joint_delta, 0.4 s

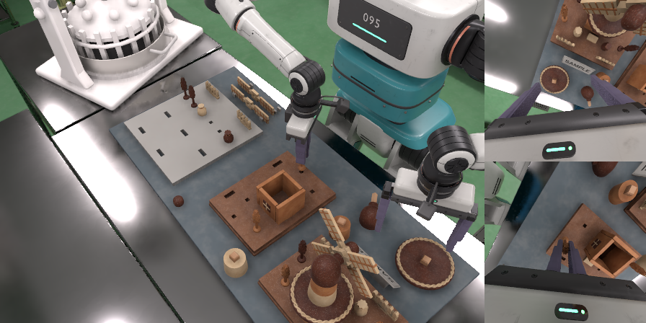R joints 101 10 -106 106 -83 73 -24, 355 12 99, 0 0 -100, 89 46 0, 14. L joints 107 76 -99 117 -83 95 -109, 380 360 181, 0 1 -100, 50 -86 -1, 128. Torso joints 361. Base. Camera 910 545 997, -36 -53 -77, -78 62 -6

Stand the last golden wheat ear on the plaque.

R486492486494482491504497 B500500500
